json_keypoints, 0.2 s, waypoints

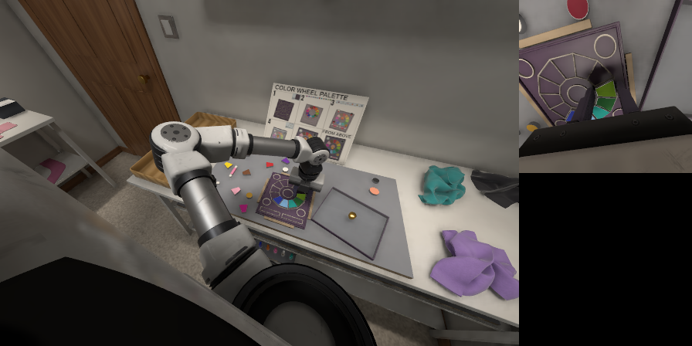R 650 66 800, 0 -1 -100, 11 -99 0, 40. Base. Camera 239 36 1360, 59 30 -75, 46 -89 0
{"arm": {"points": [650.2, 66.3, 920.1, 646.5, 95.6, 800.0, 652.9, 35.9, 800.2]}, "base": [0.0, 0.0, 0.000]}

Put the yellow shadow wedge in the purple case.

{"arm": {"points": [650.5, 67.1, 929.6, 646.3, 99.7, 809.4, 653.5, 33.1, 809.8]}}
